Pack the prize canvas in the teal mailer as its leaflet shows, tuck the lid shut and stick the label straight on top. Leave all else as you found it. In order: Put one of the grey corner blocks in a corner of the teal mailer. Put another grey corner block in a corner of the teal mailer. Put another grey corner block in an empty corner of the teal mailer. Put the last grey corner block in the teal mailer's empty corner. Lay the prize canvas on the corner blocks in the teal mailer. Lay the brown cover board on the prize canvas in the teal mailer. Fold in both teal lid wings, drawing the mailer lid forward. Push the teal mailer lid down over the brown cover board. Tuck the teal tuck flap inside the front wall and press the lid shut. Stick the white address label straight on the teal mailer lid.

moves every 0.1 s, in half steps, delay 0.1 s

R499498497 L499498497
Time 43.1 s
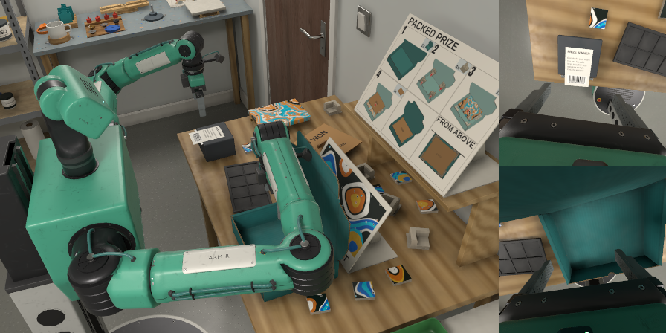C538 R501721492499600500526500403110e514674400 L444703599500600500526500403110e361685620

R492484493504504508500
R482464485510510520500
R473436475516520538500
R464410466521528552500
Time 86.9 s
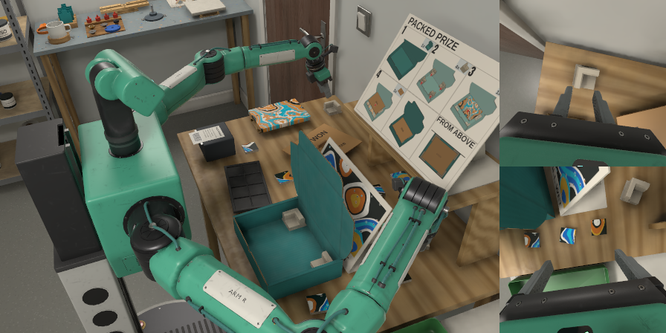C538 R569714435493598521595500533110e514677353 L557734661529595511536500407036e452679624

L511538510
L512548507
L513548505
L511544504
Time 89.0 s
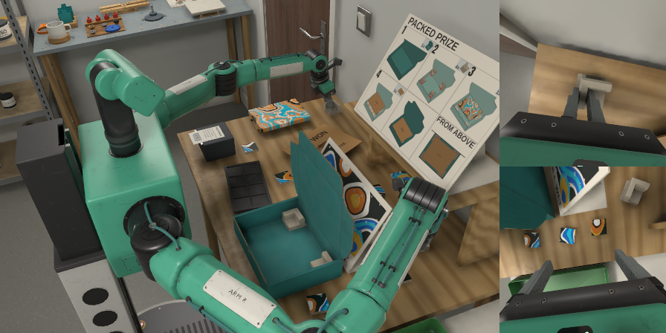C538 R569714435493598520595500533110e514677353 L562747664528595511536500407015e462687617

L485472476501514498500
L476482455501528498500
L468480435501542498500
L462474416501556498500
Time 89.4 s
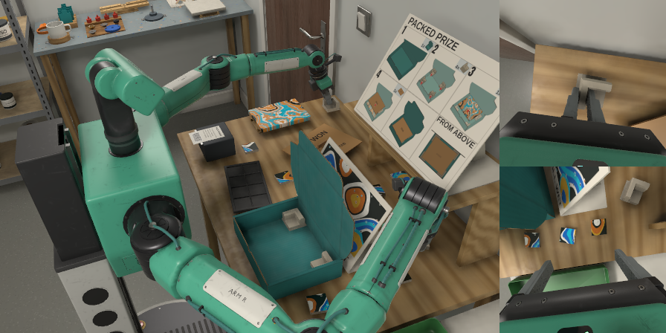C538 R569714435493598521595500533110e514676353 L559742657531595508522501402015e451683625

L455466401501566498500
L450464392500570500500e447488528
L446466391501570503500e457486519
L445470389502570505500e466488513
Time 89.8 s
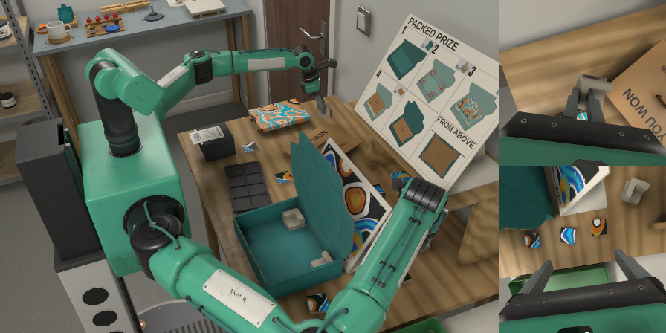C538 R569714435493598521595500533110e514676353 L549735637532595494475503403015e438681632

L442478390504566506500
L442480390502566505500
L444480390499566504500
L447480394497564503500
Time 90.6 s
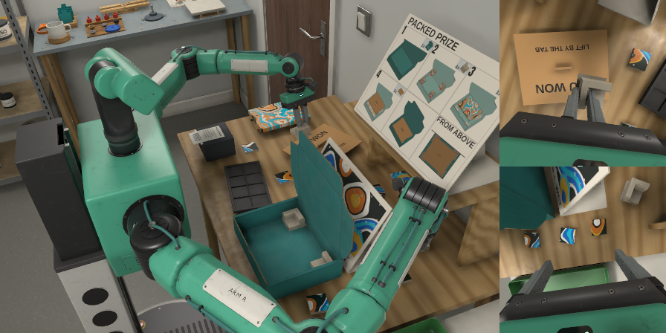C538 R569714435493598520595500533110e514677353 L529728594514595473410501457015e432679634

L491496484497510501500
hold
L498498499
hold
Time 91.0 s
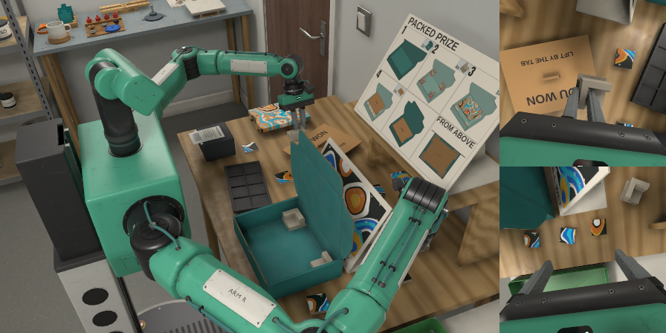C538 R569714435493598520595500533110e514676353 L527728591511595471407500463015e432680634

B498498500
B491491500
B480481500
B470472500
B462465500
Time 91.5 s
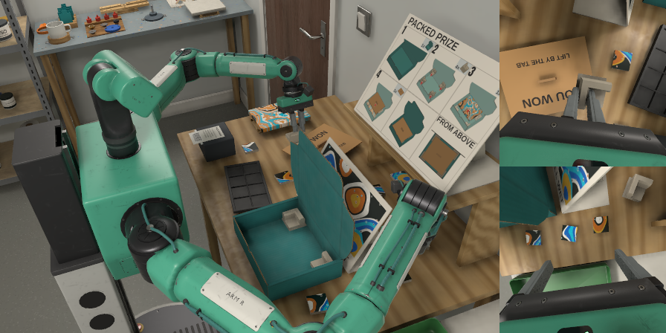C538 R567714432493598520595500533110e512676348 L525728587511595471407499463015e429680629

B457460500
B455458500
B456459500
B459461500
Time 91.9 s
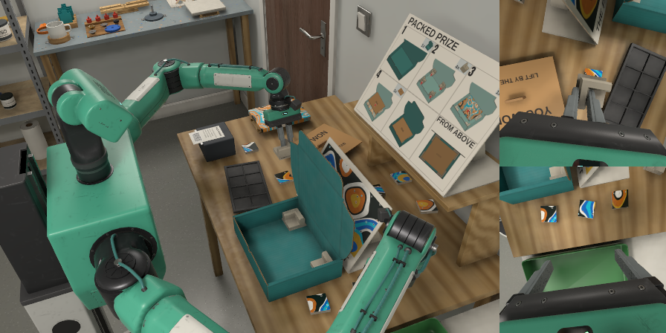C538 R555714409493598521595500533110e500676327 L513727565512595471407500463015e418679608

B465466500
B472474500
B481483500
B492493500
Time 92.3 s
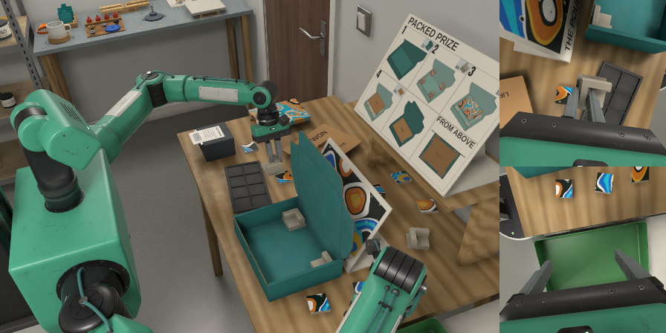C538 R546714390493598521595500533110e491676309 L504727546512595472407500463015e409680589

hold
hold
hold
hold
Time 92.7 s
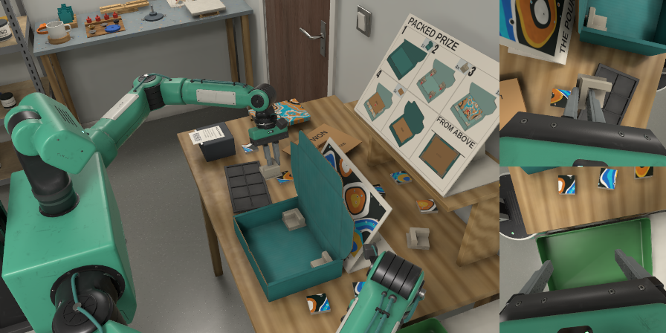C538 R545714389493598520595500533110e490676307 L503728545511595471407500463015e408680587

hold
hold
hold
hold
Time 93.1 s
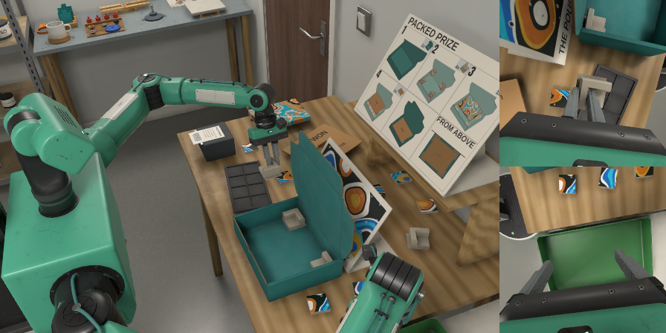C538 R545714388493598521595500533110e489676306 L503728544512595471407500463015e407680587

hold
hold
R508504518504504501460 L488492481498506495500
R524512540509508503460 L476486460493514489500
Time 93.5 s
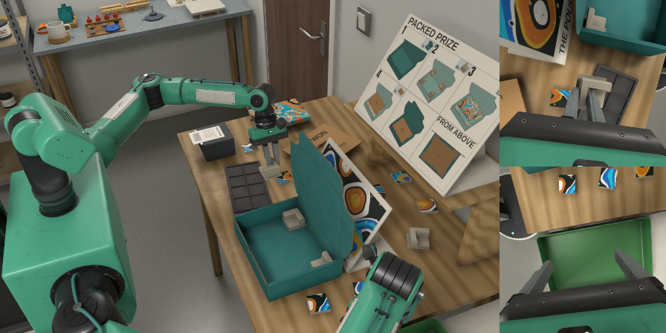C538 R545714390493597522595500531104e490677307 L502727543512595470407501465015e407680587

R536522564515512505460 L464480434491524484500
R547528581519516505460 L457476412489532483500
R554532592521518506475 L456474399490538486500
R560534598524520504500e546522566 L458474387491544488500e522498493
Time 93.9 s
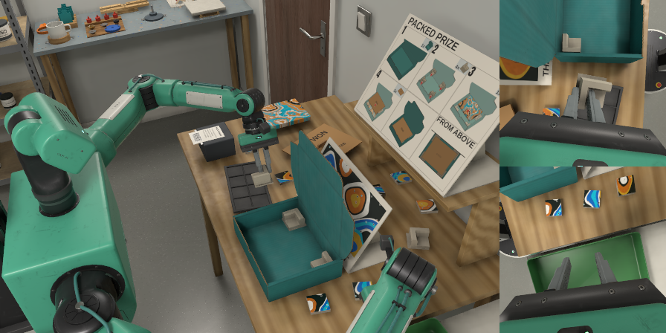C538 R553719403492594532597501523039e496679314 L495723529516591463402509481015e403681589

R563534602525522503500e542522566 L466480383496550494500e550492484
R564532600525522501500e539528569 L476484383503552499500e582492468
R565534602526522499500e536534572 L488490381511554504500e609486450
R566534600526524499500 L498494382519556505500
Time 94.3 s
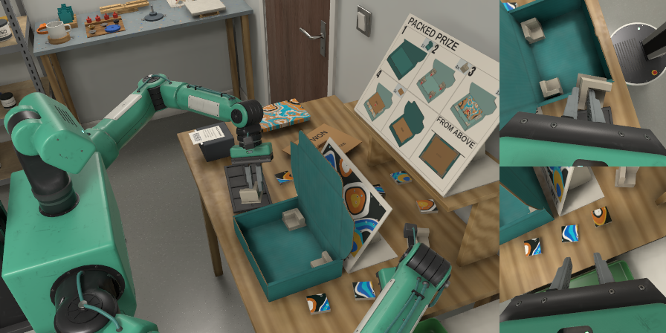C538 R567727425495587549600501508039e505684328 L489720504504591459402512517015e412680585

R566532600524524498500 L507500386524558504500
R564530600525524496500 L514504390525558503500
R561528596523522496500 L520506392521558501500e619480394
R557526589521520495500 L525510390513558500500e607486388
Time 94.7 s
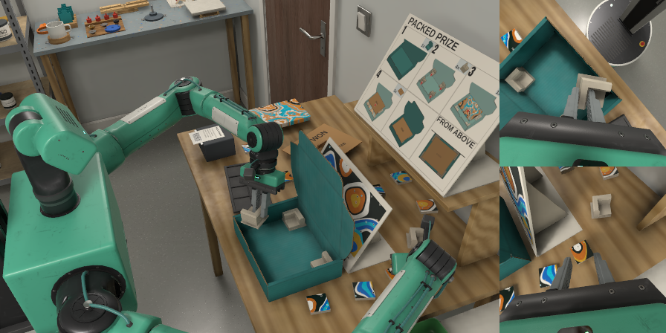C538 R581735446505577564600501491039e511692344 L492720480487596477419503558015e440675569

R548520573517516495500 L530518394503558503500e591504388
R538514554512512496500 L534524400495558507500
R526510541e507508556 L532520416494550506500
R515510535 L528516434494538506500
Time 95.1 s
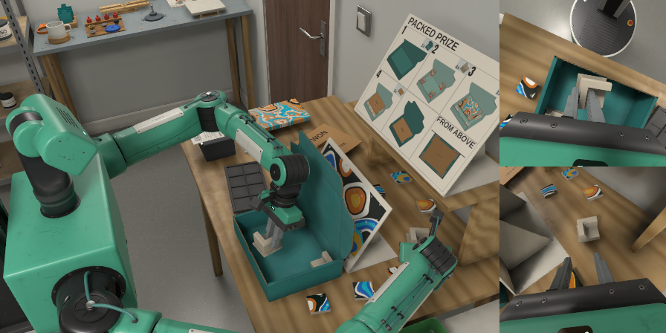C538 R591740460513570570598501482039e513698358 L500725458475596487451499587015e460675545

R504504523 L521516461495522502500
L512518483
L506510496
L500502500500500500500
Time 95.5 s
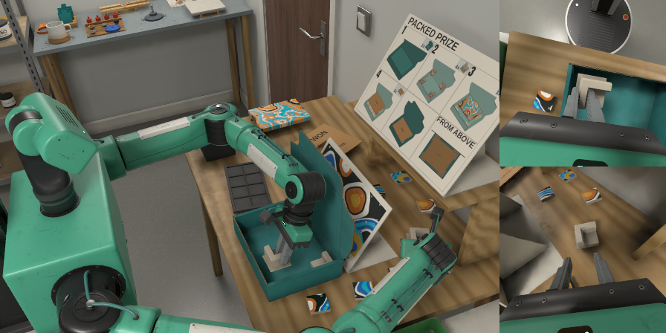C538 R592741464513570570598500481039e514698364 L504728450471595488463500593015e467679533

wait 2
R497496501
hold
R497494503 L497500503
hold
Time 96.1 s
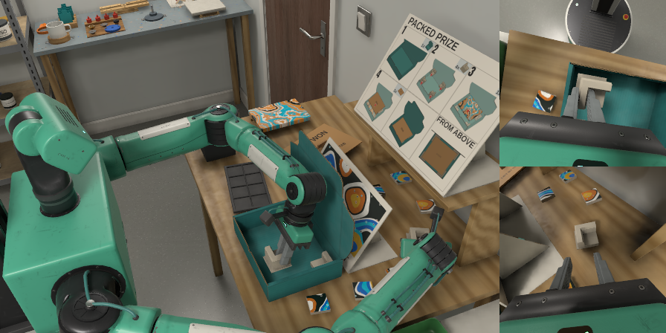C538 R592741464513570570598500481039e514698364 L504729450471595488463500593015e467679532

hold
hold
R498510523 L490524498500502500500
R500524547500502500500 L484550498500504500500
R502530560 L483564500500504500500
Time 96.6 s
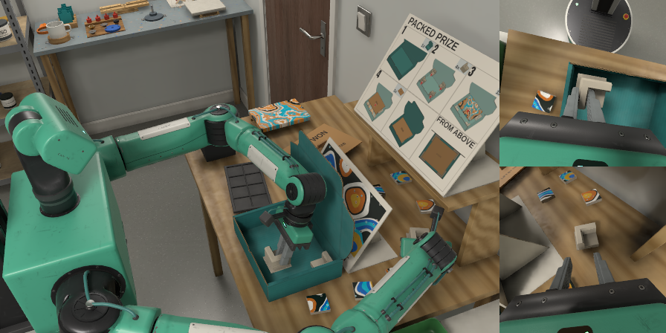C538 R593741466514570571598500481039e514698366 L504731450471595489464500593015e467681533

R504524555 L487562502e497532503
R503518550 L490556498e497528501
R504510542 L494546498e498524499
R501504526 L498528499
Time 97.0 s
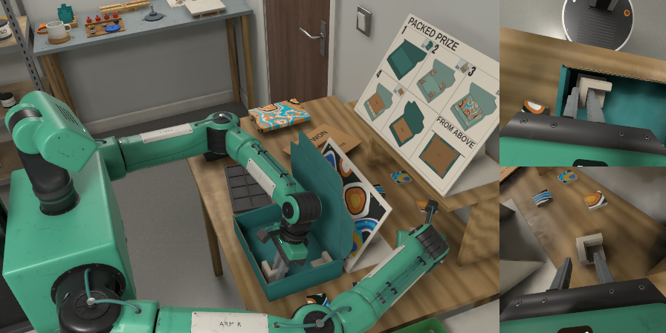C538 R594747477514570570598500481039e514701379 L501744450471595489465500594015e466687533

L499506502
R496498499
hold
R496498501
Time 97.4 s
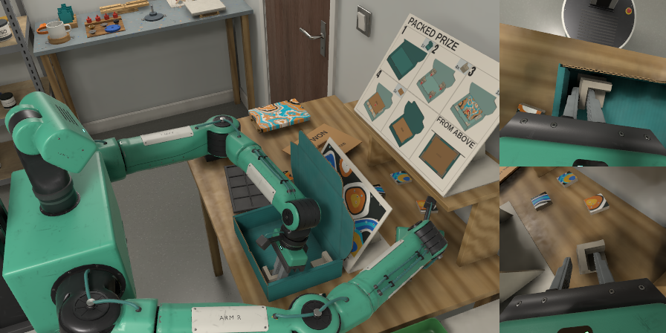C538 R594748481514570570598500480039e514701384 L501748450471595489465500594015e466689533

hold
R496496501500500500461 L498498499500502500510
L498498499500502500508
hold
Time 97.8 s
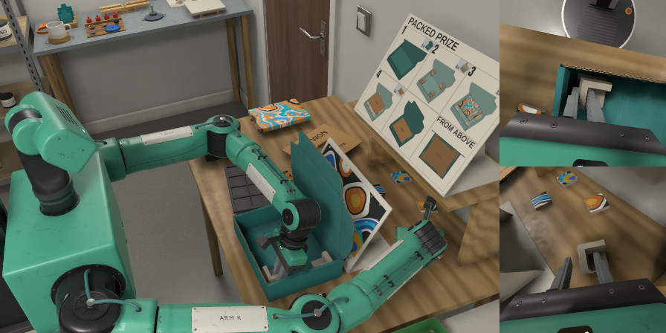C538 R594748481514570570598500480029e514701384 L501748450471595489466500594019e466689533

hold
R497492497 L497488501
R496480492 L499466502
R495476492 L497458508
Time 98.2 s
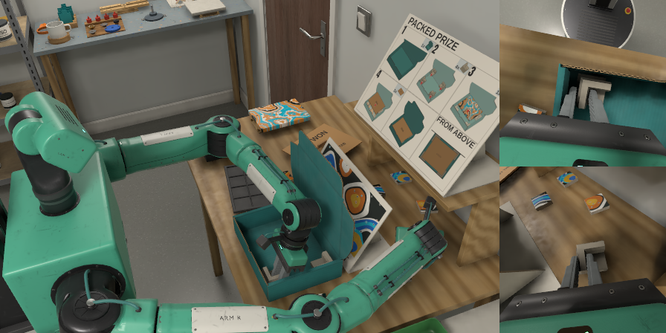C538 R594747480514570570598500480015e514700383 L501746450470595490466500594023e466688533

L493468521
R494490487 L488486532
R493482468 L486502539
R494474447 L487518529e486506527
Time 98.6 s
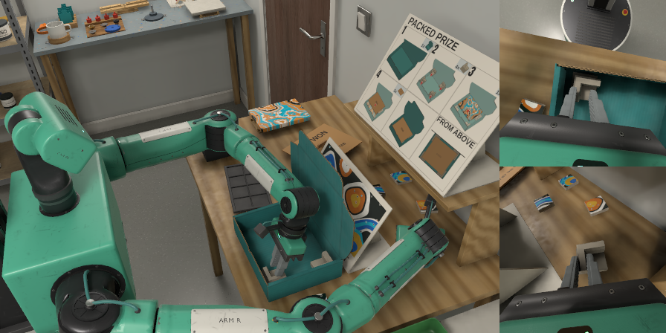C538 R594745479514570570598500480015e514700380 L500741454471595490466500594023e465686536

R499474434e501488443 L490536516
R491474431 L492536497
R478474432496498501500 L492520482
R453472430490494503500 L491504473
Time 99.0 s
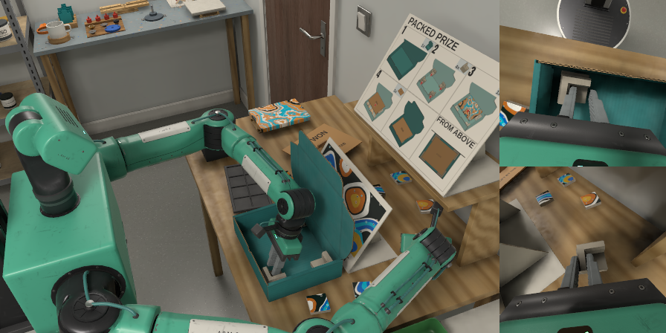C538 R593740466514570570598500480015e514697366 L498747457470595490466500594023e463689540

R430462422488492504500 L489498471
R413456417483492505500e478464401 L492498476
R403454416482490504500e476456406 L494498487
R400454423482488504500e472464418 L498488506
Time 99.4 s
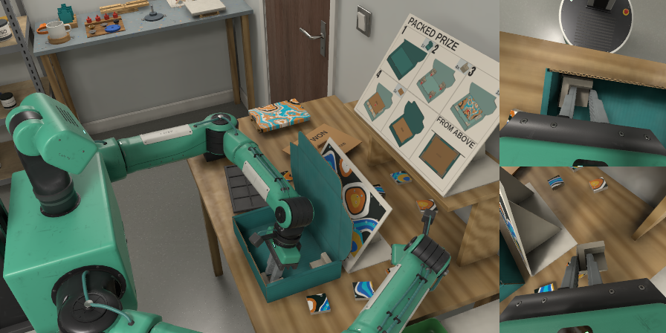C538 R578732447510577563599500485015e510689340 L497748451471595490466500594023e465689536

R397454427481488506500e468468423 L504470518
R392454435483488505500e466466428 L505454521
R384454443485488505500e466468435 L501450515
R379458463488486504500e470478449 L494462517499494497500
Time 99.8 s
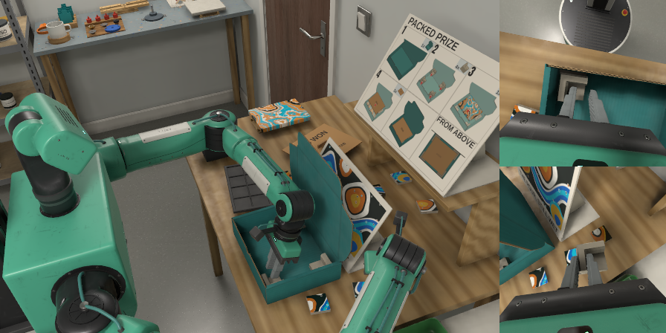C538 R559723433504583555600501492015e504684326 L498742454471595490466500594023e464687538

R375464487492486504500e477486464 L492482533496484492500
R374472518497486503500e489490483 L492490559493468485500
R379480552504484501500e502492505 L492482580491448478500
R387488576508484501500 L494470600492434469500
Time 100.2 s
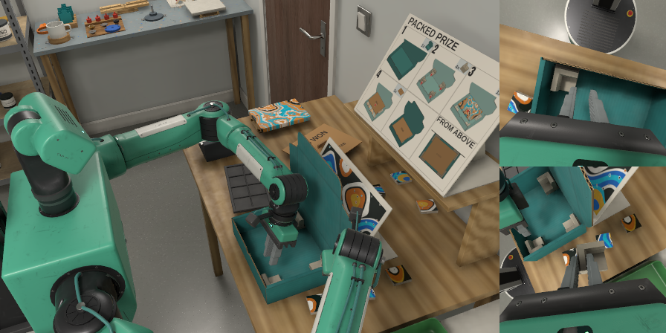C538 R534716429498586551600502501015e498680317 L497737461478596484455504589023e458684548

R395496590510484502500 L497464614493424466500
R403504599510484502500 L503462620496420464500
R409512603510484502500e541510574 L508470626497422467500e385482588
R417516606511484500500e542510585 L513476630498424471500e391482571
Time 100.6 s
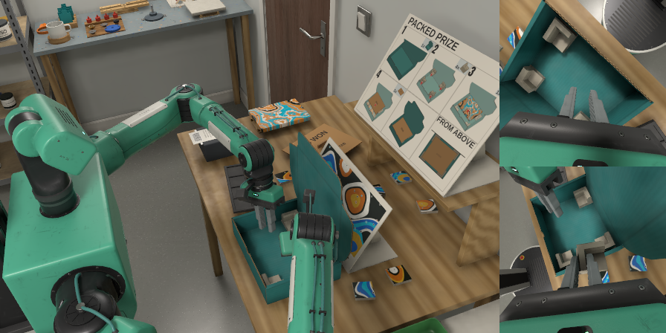C538 R510716450491583556599502513015e505680329 L497730487518596478416526548023e430680576

R425520607511484500500e541512592 L516482631499426474500
R428526610510484502500 L520490633500428477500
R433524610508484501500 L521494631500432477500
R437522603509484499500 L522496633500432477500
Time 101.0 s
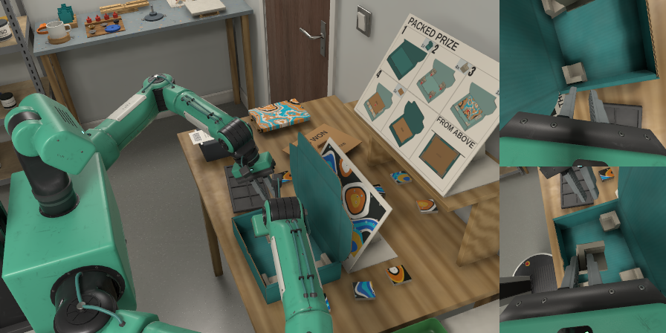C538 R494721473483578560597501525015e513684351 L500727515544590493410544499023e410680586

R445518587509488499500e515516593 L523498632502434477500
R460518562506492500500 L525500632504434478500
R478522537 L524502634508434477500
R492520516502498501500 L524502634512434479500e490508503
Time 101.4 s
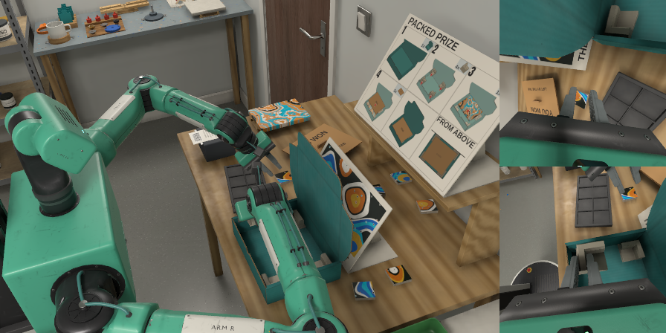C538 R484724489479576561594500533015e515686364 L505727541554582515426556463023e402682589

L522502633516432480500e510506497
L519500635519430482500e526508492
Re500504500 L517504634525430484500e541514487
L515502635530428487500e558516481
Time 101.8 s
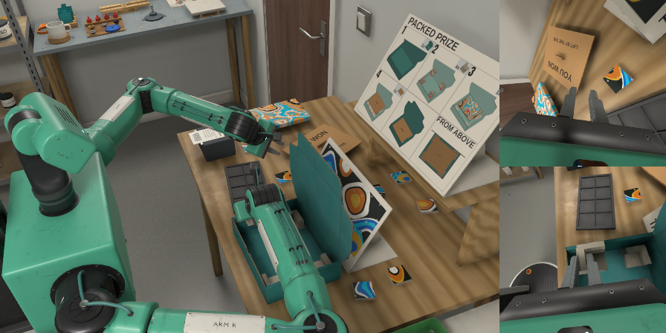C538 R483727491478575562594500534015e516688366 L509728574547569554465572440023e403685588

L512504632532428493500e576516472
R499500497 L512506632537424498500e593518461
L511504627541422504500e611518446
L508502613538428507500
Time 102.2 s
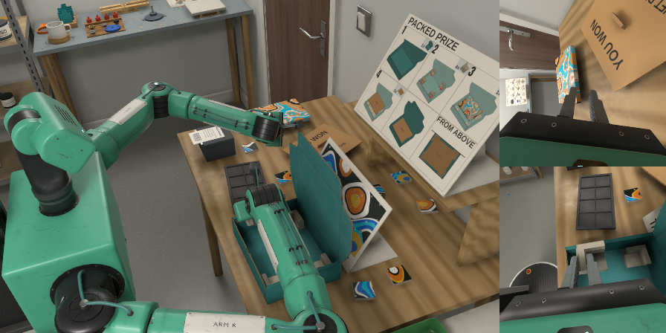C538 R483727491478575562594500534015e516688366 L511729600518553583496584447023e415687584

L504500595532436512500
L500502570524450511500
L499506538514472507500
L498506516507488505500
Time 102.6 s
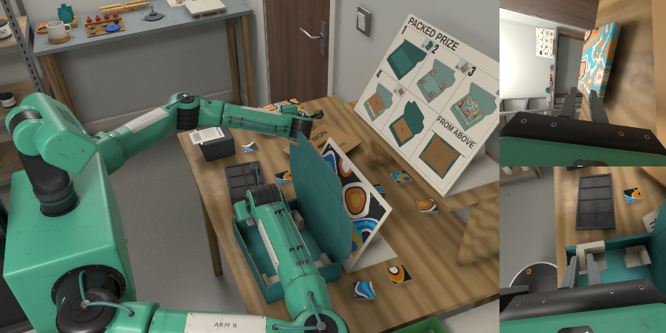C538 R483727491478575562594500534015e516688366 L512730622473533591510595469023e436692571

L499504502
hold
L499498496500500500500
hold
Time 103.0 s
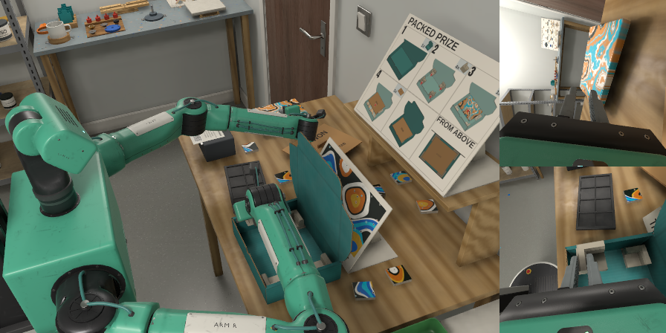C538 R483727491478575562594500534015e516688366 L512731624468529590510596472023e440693568

hold
hold
R499500496 L498496493
hold
R499500496
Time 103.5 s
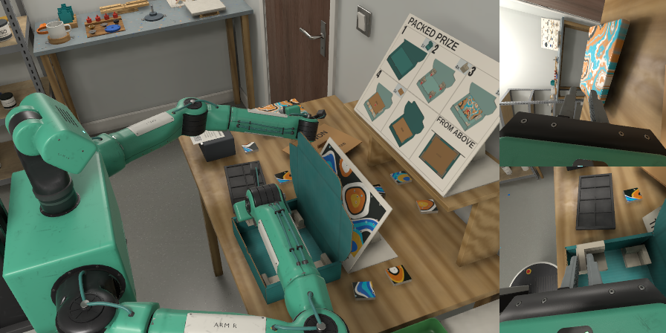C538 R483727491478575562594500534015e515689366 L512731624468529590510596472023e440693568

L499496497
hold
R496500499 L499496497500500500540
R492520497 L499496497500500500540
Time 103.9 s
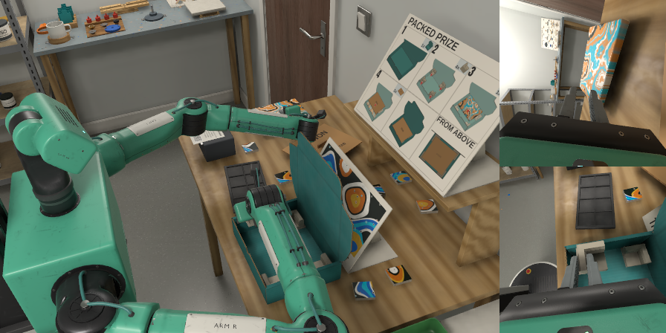C538 R483727490478575562594500534015e515689366 L513731624467529590510596472023e440693568

R484546496 L499498497500500500540
R482562496 L497498497500500500540
R486562497e496534499 L497498497500500500540
R491560497e496530501 L499496497500500500521
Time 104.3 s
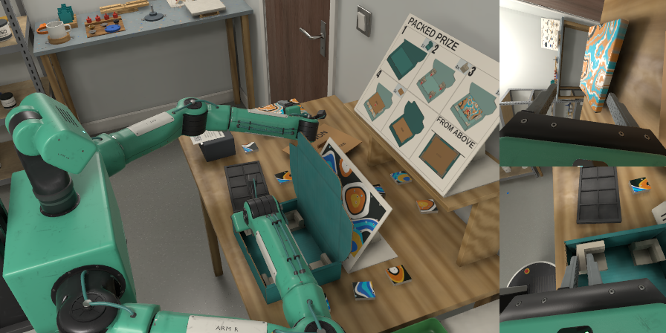C538 R480739490478575562594500534015e515695366 L512731623467530590510596472108e440693568

R494550498e496528501 L498498499
R499532497e497516501 L493508512
R499512497e499504502 L490522528503498499500
Re499504502 L486526538
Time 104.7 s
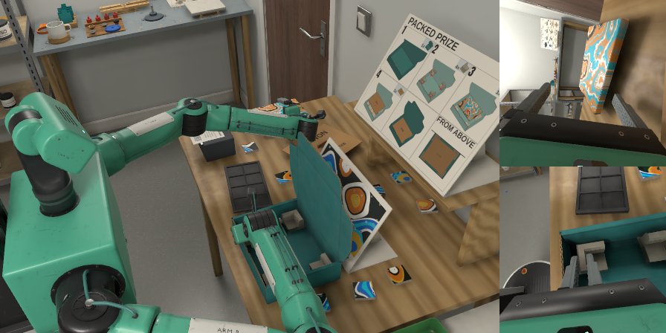C538 R480746490477575563594500534015e514699366 L512734627467529590510596473110e440695568

L488522540500498500500
L486512539
L485502535
L488496521
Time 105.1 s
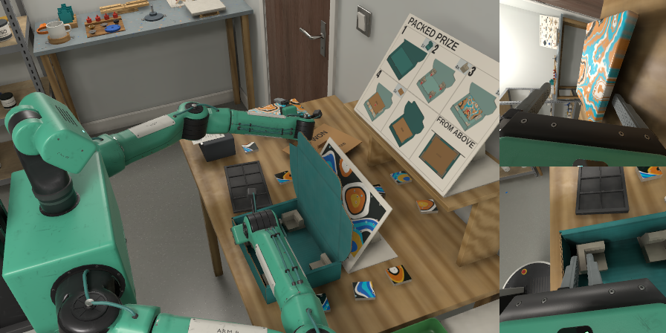C538 R480746490477574563594500534015e514699365 L509737635466529589510596473110e439697567

L493496508
hold
L499498497
R499498497500500500500
hold
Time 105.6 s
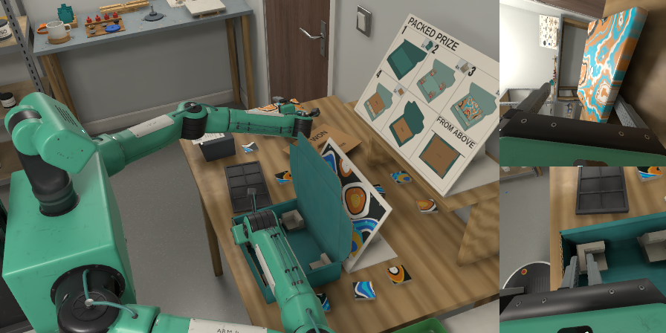C538 R480746490477574563594500534015e514699365 L508737636466529589510596473110e439697568

hold
hold
R498498499500500500510 L497496497500500500460
R498498499500500500508 L499496497500500500460
L499496497500500500460
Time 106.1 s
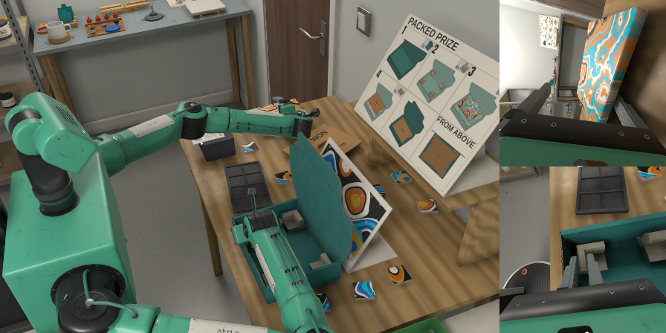C538 R480746490477574563594500534025e514699365 L508737636466529589510596473089e439697568

R499498497 L499496497500500500460
L497496497500500500460
L497496497501500498460
L497496497501500498460
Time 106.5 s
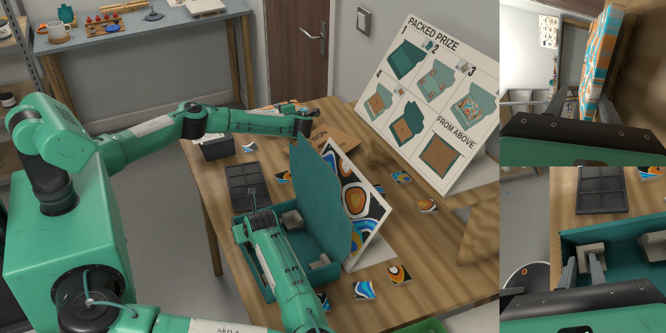C538 R480746490477574563594500534023e514699365 L508737636466529589510596472032e439697568

L498496499500500500476
L498496499
R499486496499500497500 L497492497504500501500
R499468496 L498488495506500502500
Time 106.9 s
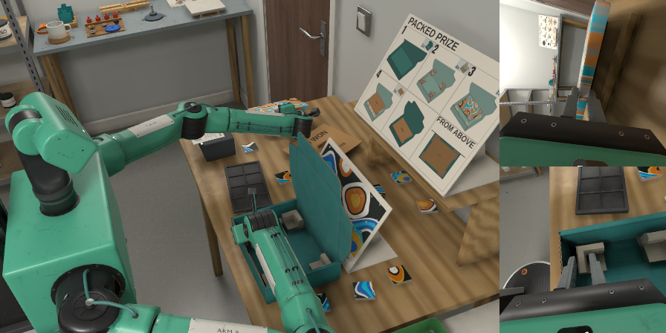C538 R480746490477574563594500534023e514699365 L508737637466530589510595472017e439697568

R507462498498500499500 L497486497506502502500
R518470502 L497486497508502501500
R529488508 L496486499508500501500
R535504510 L499486497508500503500
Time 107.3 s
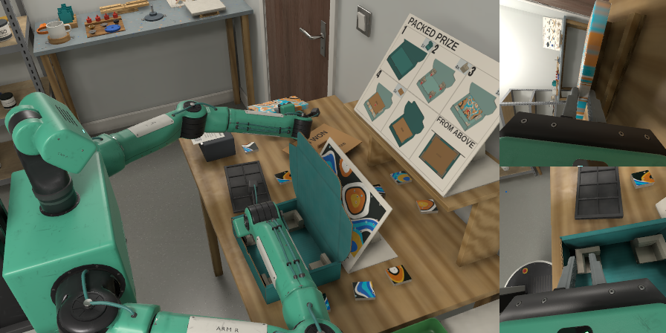C538 R483740491478576562594500534023e515695366 L508735636467525591509597477017e438696568

R529520508 L498476489508502503500
R514536503 L497464478504504501500
R495534502 L495448462502514501500
R479518505e500506513 L491436443504528501500
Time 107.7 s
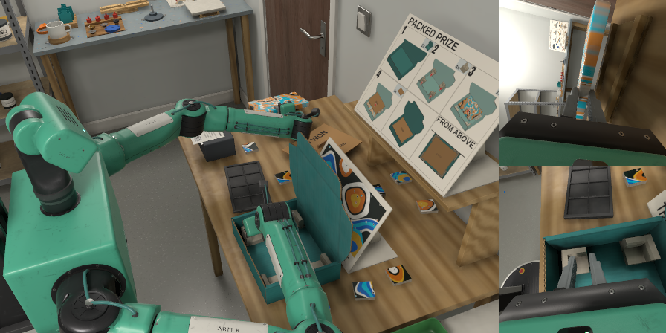C538 R488744493478575562594500534023e514698367 L508732635468522592507598479017e437695570

R468504506 L485426429504540501500
R468498506 L484422420504546501500
R475500504 L484422414504546501500e426454541
R487500500 L485422412504546499500e431458532
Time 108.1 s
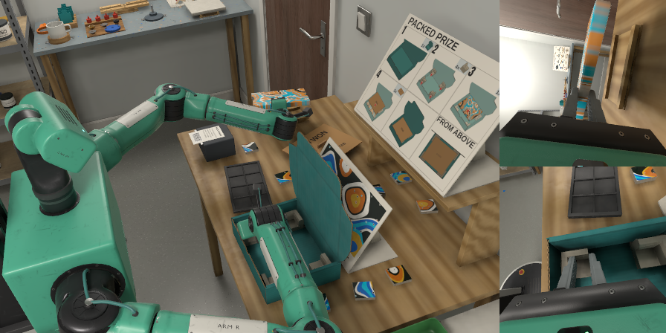C538 R482746494478575562594500534023e514699370 L506716618498520598500598480017e416683583

R504488495 L483422411503544499500e433464527
R516468491 L481422410498542499500e442466519
R517454489 L482424408496538501500
R507450492 L480424408494536500500
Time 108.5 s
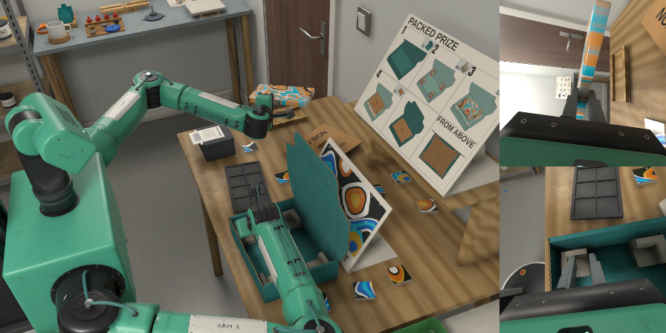C538 R484743493478575562594500534023e515696368 L503700600529520594494598481017e403675588

R505466485498500499500e502474490 L478424407492534499500
R510484474495500496500 L478426407492532499500
R521488452489498494500 L479426405489530500500
R534484436482498491500 L476430406489528502500
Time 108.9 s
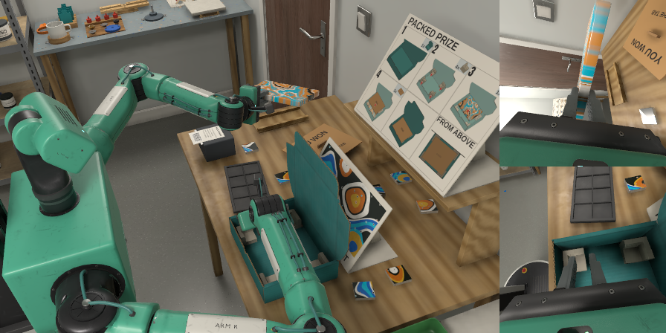C538 R485737491479577560594499534023e515692366 L499686583548525584489597477017e397671590

R548472421475498487500 L475426404487528502500
R552464408470498483500e497436456 L473424403487528502500
R555458401468502484500 L473426403486526503500
R556458399467506486500 L473428403486526503500
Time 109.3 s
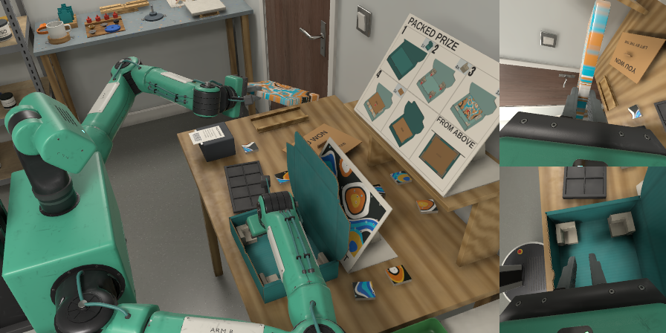C538 R496731473487589544593496535023e514679354 L493670561565535568481593470017e394664589

R554462403467506490500e488448457 L475430399485526505500
R546464413470502494500e487454466 L473432399485524505500e521452484
R536470430476500496500e490466475 L474436397487524506500
R528476446482500498500 L473440392487526506500
